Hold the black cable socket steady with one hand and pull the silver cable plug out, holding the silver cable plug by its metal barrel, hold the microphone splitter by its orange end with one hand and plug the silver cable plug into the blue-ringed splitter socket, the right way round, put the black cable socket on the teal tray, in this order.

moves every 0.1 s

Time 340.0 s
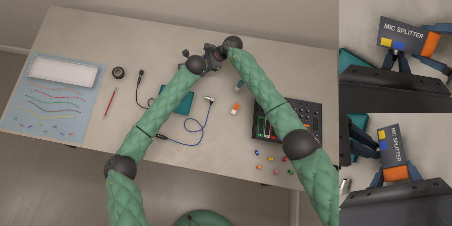C572 R535760396438578491485499599057e613694282 L524759384497597525599499516017e456710263

L498494505
L500497501503498501500
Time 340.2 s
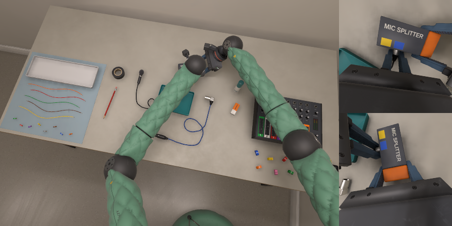C572 R535760395438578491485499599057e614694282 L524759384497597525599499516017e456710263

L502499496502496500500
L503501493501496500500
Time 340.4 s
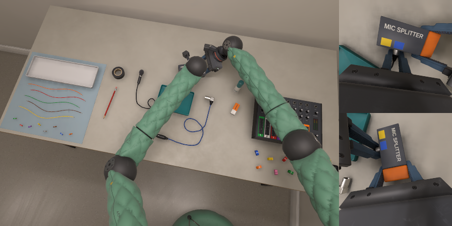C572 R535760394439578489482500598056e613694282 L525759382496597525598499519017e456710263

L504501493500497500500
L503500495500498500500
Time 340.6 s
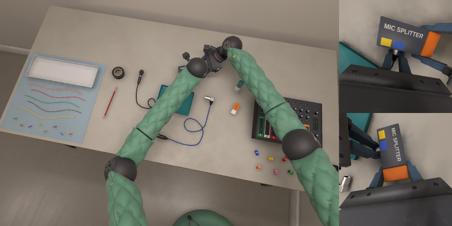C572 R535761394439579488480500598056e613694282 L525760381496597525598499521017e456711262

hold
hold
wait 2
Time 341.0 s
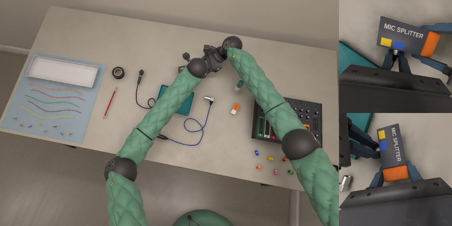C572 R535761394439579487479500598056e613693282 L525760381496597526598499522017e456711262

L501498499500501500514
hold
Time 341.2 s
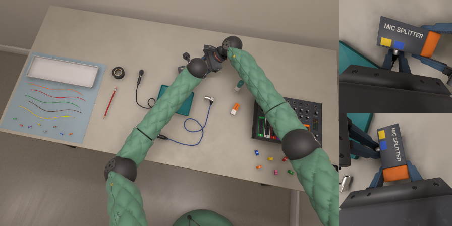C572 R535761394439579487479500598056e612693283 L525760381496597526598499521021e456711262

hold
hold
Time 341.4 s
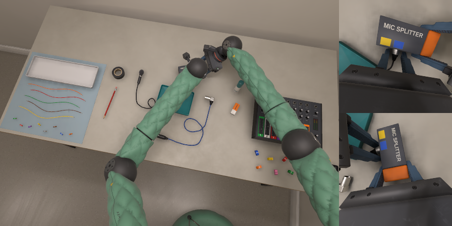C572 R535761394440579487480500598056e612693283 L525760381496597525598499521031e456711262

R501497498500500500525 L501497499
L501493496
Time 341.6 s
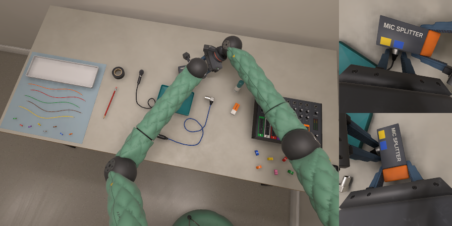C572 R535761394440579487480500598056e612693283 L525760381496597525598499521031e456711262

L502488492
R502497497 L502480485500501500500
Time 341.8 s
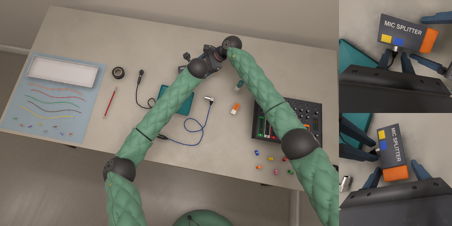C572 R535761394440579487480500598081e612693283 L525757379496597526598499521031e454711262

L501474480500503500514
L499473476500506500500
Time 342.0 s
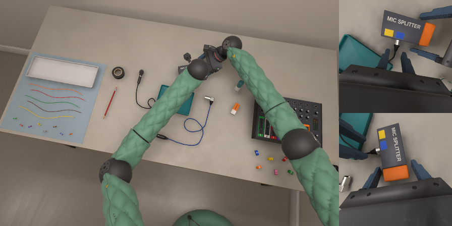C572 R535761394440579487480500598081e612693283 L525753376496597526598499519031e451711260

R502496498 L496478475500510500500e485501492
R504493498 L491486475500515500500
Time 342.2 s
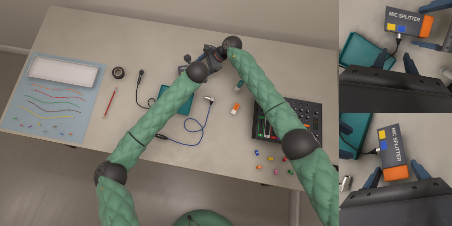C572 R535761394440579487480500598081e612693283 L525748371498596526599499513045e447711258

R507489499 L488492475501518499500
R513481501 L486495477501519499500
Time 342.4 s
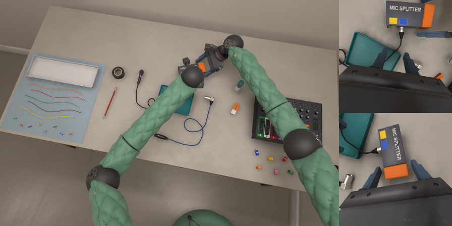C572 R537758394440579487480500598081e614693283 L521747365503596527600498497045e440711255

R518473502 L486496477500519499500
R521465502 L487496477500520500500
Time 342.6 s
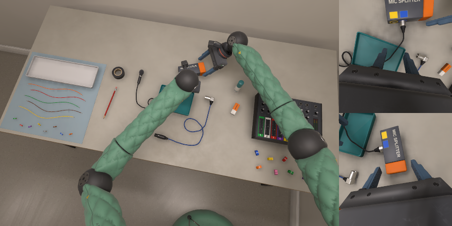C572 R540753395440579487480500598081e618693283 L518746360507596526598497483045e434710251

R522460501 L486497476501520500500
R521458499e510489505 L487496477501519499500
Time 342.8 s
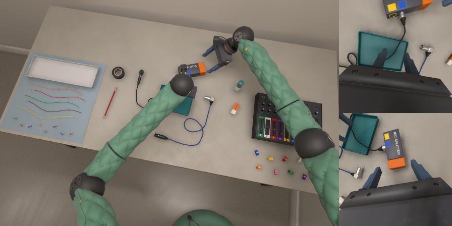C572 R545744395440579488480500598081e623692283 L515746355511596526595498469045e428709248

R522459498e510491503 L486496476500520499500
R522466497 L487495476500520499500
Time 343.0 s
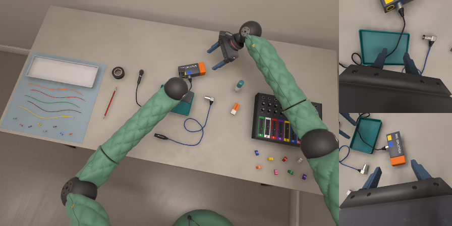C572 R549737395440579488480500598081e628692283 L513745351515596525590497456045e422707244

R522472498 L486496476500519499500
R519481498 L485497476500519499500
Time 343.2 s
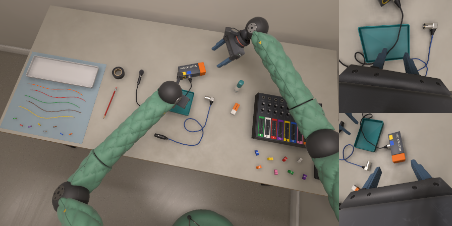C572 R553732395440579488480500598081e633691283 L509744346519596523583497444045e416705240

R512489497 L486497477501519499500
R507495498 L485497477501520499500
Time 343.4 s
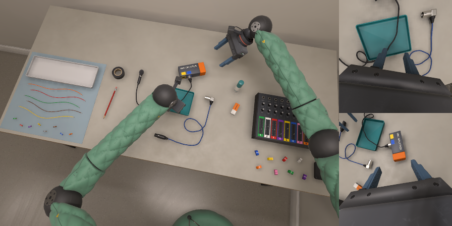C572 R555730395440579487480500598081e635691283 L506744341522595521574497433045e411703237

R503497498 L485497476500520500500
L484497476500520500500
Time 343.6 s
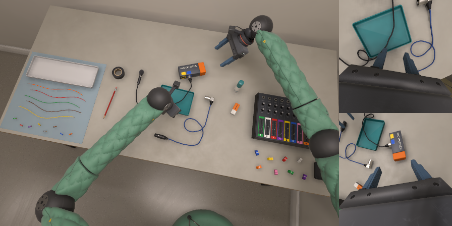C572 R556730395440579487480500598081e636691283 L504744338525595518566497425045e406701233

L484498476501519499500
L484498477501519499500
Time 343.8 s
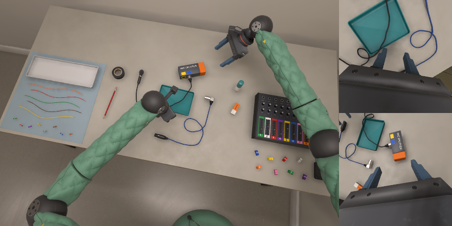C572 R555730394440579487480500598081e636691282 L500744332528595515552498415045e401698230

R501498499 L485498477500520499500
R502498499 L485498477500520499500
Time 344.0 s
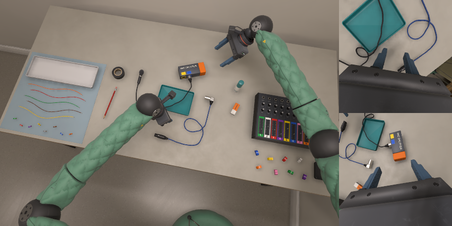C572 R556730395440579487480500598081e636691282 L496744327530595510540498408045e397695227

L484498476500520499500
L484498476501519500500
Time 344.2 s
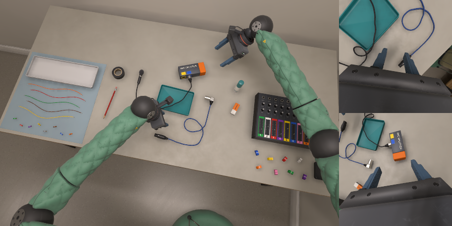C572 R556730395440579487480500598081e636691283 L493744322532594507526498404045e394693223

L483498476501519500500
L484498476500520499500
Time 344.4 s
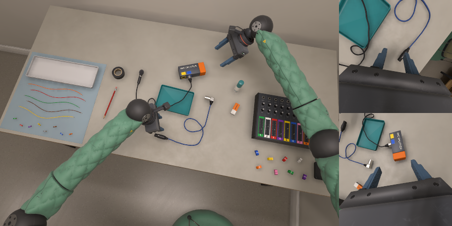C572 R556730395440579487480500598081e636691283 L489744318533594503513499401045e390690220

L486499477500520499500
L488503480501519500500
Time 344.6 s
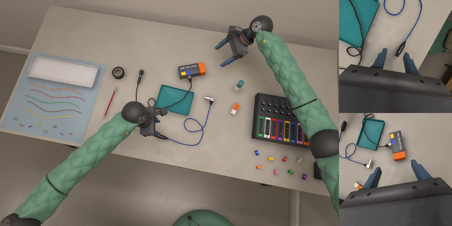C572 R556730394440579487480500598081e636691283 L486744313534594499498499400045e387687217

L492507483501519500500
L498511488500518499500
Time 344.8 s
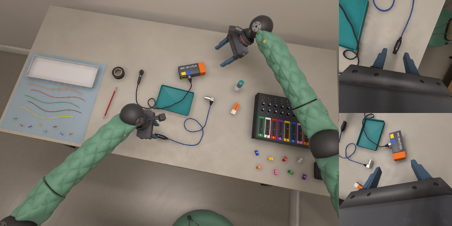C572 R556730394440579487480500598081e636691283 L485745311533594496488500401045e386686216

L502513492500515499500
L504511496500511500500
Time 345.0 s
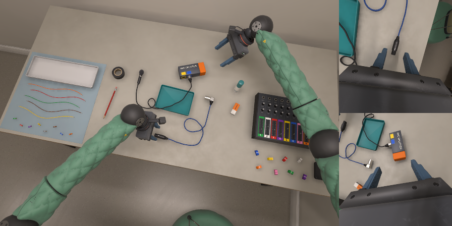C572 R556730395440579487480500598081e636691283 L485749309533594491475500403045e386687216

L504506497500507500500
L502502498
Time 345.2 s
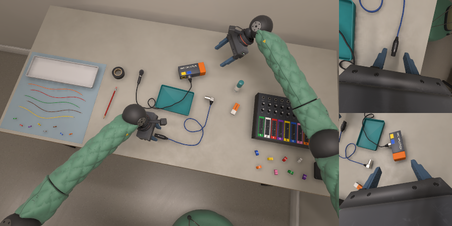C572 R556730395440579487480500598081e635691283 L486750309533594490471500404045e387688217

hold
hold
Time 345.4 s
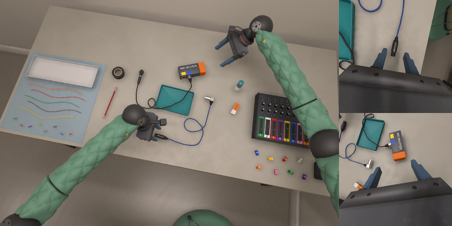C572 R556730394440579487480500598081e636691283 L486750308533594490471500404045e387688216

hold
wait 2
L502502499
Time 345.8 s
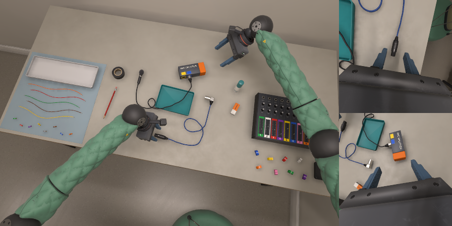C572 R556730395440579487480500598081e636691283 L486750309533594490471500404045e387688217

L504506499500499501500
L506513499500498501500
